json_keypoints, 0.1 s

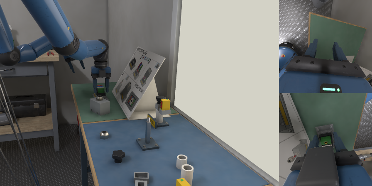R 546 88 52, 0 1 -100, -92 39 0, 52. L 555 344 124, 42 12 -90, 84 -42 34, 52. Base. Camera -125 -941 410, 65 71 -29, 74 -67 3
{"right": {"points": [545.7, 87.5, 172.1, 578.9, 74.3, 52.0, 512.9, 102.6, 52.1]}, "left": {"points": [504.5, 330.4, 232.4, 584.8, 329.5, 136.3, 524.2, 359.4, 112.2]}, "base": [0.0, 0.0, 0.000]}

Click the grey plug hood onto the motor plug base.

{"right": {"points": [544.5, 87.0, 178.2, 578.3, 74.4, 58.3, 512.0, 101.8, 58.2]}, "left": {"points": [504.6, 330.5, 232.4, 584.9, 329.6, 136.3, 524.3, 359.4, 112.1]}, "base": [0.3, 0.2, 0.000]}
